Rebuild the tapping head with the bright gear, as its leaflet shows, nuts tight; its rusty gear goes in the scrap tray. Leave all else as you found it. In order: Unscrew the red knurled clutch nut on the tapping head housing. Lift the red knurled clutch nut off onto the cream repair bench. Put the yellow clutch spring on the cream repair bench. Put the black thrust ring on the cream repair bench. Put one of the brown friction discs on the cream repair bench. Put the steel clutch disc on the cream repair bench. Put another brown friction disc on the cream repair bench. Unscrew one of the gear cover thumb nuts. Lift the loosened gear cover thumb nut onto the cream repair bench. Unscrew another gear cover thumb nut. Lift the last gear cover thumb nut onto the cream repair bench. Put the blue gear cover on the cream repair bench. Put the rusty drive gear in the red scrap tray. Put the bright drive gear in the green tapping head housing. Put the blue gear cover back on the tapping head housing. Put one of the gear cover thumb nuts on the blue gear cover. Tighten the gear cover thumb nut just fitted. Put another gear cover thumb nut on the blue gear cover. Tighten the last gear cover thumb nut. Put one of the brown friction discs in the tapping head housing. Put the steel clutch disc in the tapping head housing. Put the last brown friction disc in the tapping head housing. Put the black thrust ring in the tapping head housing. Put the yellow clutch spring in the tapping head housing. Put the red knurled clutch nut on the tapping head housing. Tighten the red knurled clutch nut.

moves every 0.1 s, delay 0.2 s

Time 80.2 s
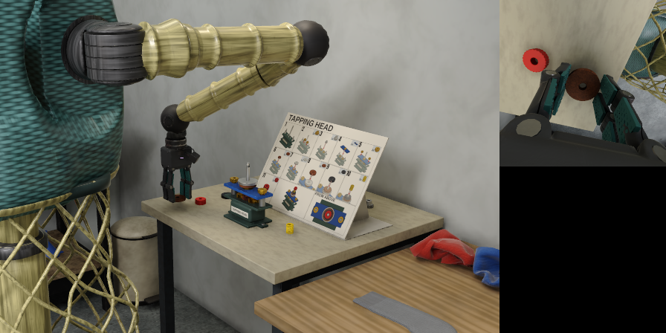C517 R444671745500600499421500439046e536552697

R500503500
hold
hold
R500500500500500500515
hold
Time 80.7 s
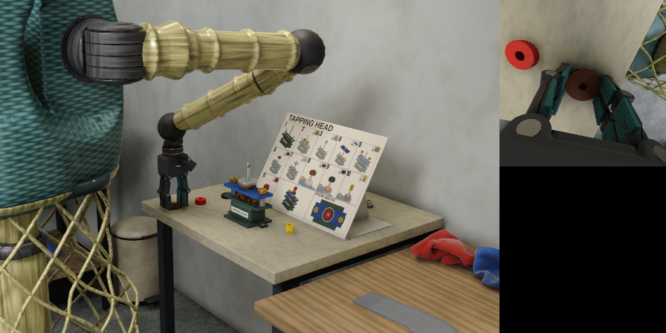C517 R442676746500600500421500439046e534556699

hold
R500500500
R500496500
R501487500
R506476497500500500508e507482491
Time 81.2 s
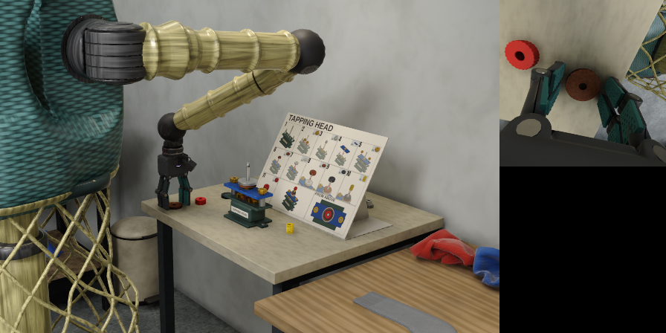C517 R442676746500600500421500439061e534556699

R515466492
R526463488e518468470
R532465484e521471461
R536468482e521472456
R539471482e520471453
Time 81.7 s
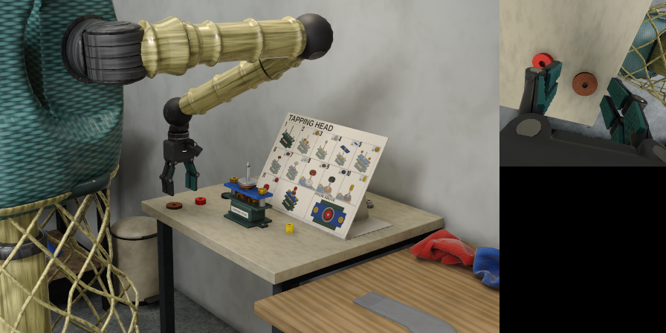C517 R449662743500600500421500439069e540545691

R540474482e518474451
R541475481e516477448
R542476481e514480446
R541477480e510482448
R541477480e508483447
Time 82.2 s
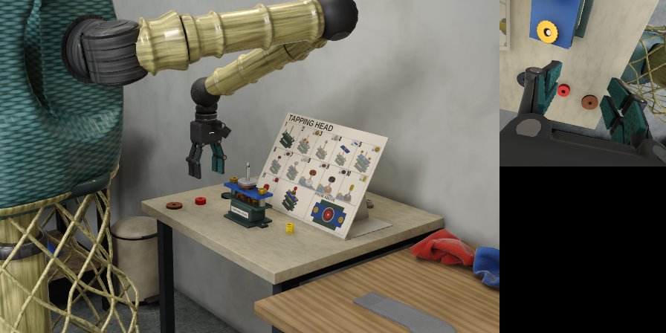C517 R470646733499600500421500439069e550530664

R542477481e506486446
R538487483e504494454
R531504486e503503469
R520520491e503511486
R508529498e503515502
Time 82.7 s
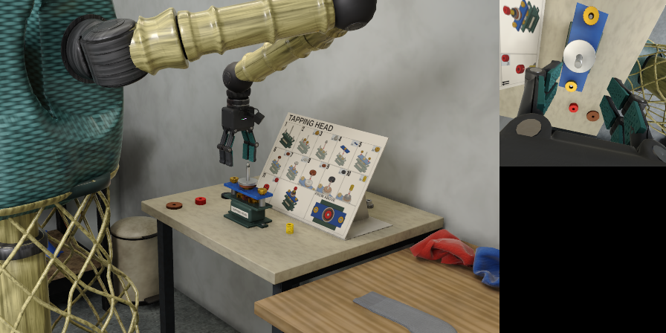C517 R493635722499600500421500439069e555523634

R501528500e502516509
R499519501
R499510500
hold
hold
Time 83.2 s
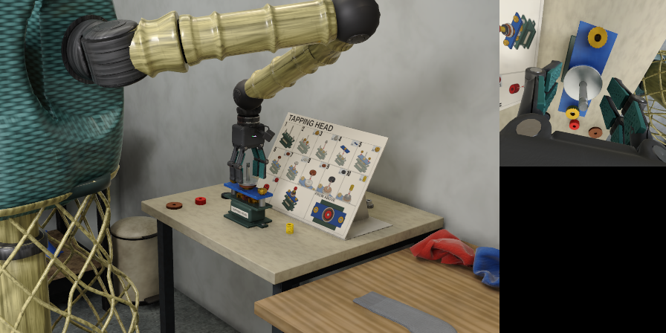C517 R498647720500600499421499439069e556530633

hold
R499500500500500500460
R499500500500500500460
R500500500500500500460
R499500500500500500460
R499500500500500500490
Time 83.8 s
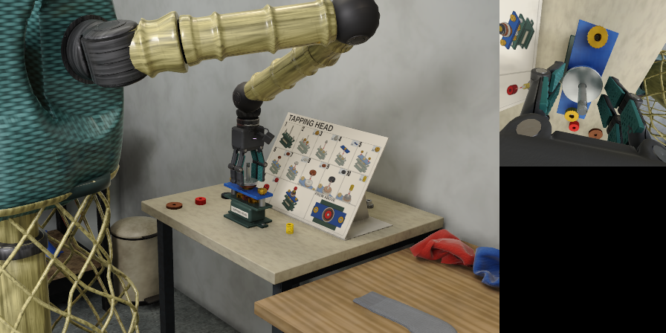C517 R498648720500600500421500439055e556530633

R500500500500500500490
R500495500500500500490
R499488500
R499475501
R499462501e498481486
